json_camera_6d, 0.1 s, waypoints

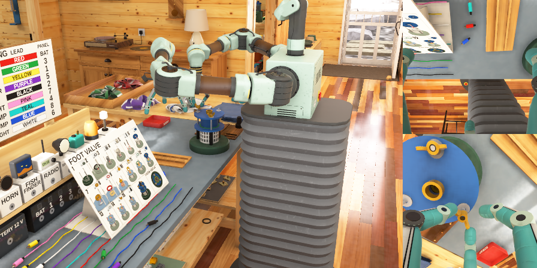R -27 -147 2025, -1 93 37, -98 -8 20, 36, tips 0 -28 146, 20 11 145, -23 14 146. L -146 -108 1709, 1 93 36, -13 -35 93, 142, tips 0 88 144, 76 -44 143, -76 -44 143. Base. Camera 1601, -1 -93 -36
{"right": {"position": [-0.027, -0.147, 2.025], "rotation": [-0.213, 0.358, -0.909, -0.977, -0.083, 0.196], "gripper": 0.036, "thumb": [0.000, -0.028, 0.146], "index": [0.020, 0.011, 0.145], "middle": [-0.023, 0.014, 0.146]}, "left": {"position": [-0.146, -0.108, 1.709], "rotation": [-0.992, 0.060, -0.115, -0.128, -0.354, 0.926], "gripper": 0.142, "thumb": [0.000, 0.088, 0.144], "index": [0.076, -0.044, 0.143], "middle": [-0.076, -0.044, 0.143]}, "base": [0.000, 0.000, 0.000]}

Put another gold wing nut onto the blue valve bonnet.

{"right": {"position": [-0.027, -0.143, 2.028], "rotation": [-0.212, 0.359, -0.909, -0.977, -0.081, 0.196], "gripper": 0.022, "thumb": [0.000, -0.025, 0.145], "index": [0.020, 0.012, 0.145], "middle": [-0.020, 0.010, 0.145]}, "left": {"position": [-0.146, -0.108, 1.709], "rotation": [-0.992, 0.062, -0.114, -0.128, -0.353, 0.927], "gripper": 0.142, "thumb": [0.000, 0.089, 0.143], "index": [0.076, -0.043, 0.144], "middle": [-0.076, -0.044, 0.143]}, "base": [0.000, 0.000, 0.000]}
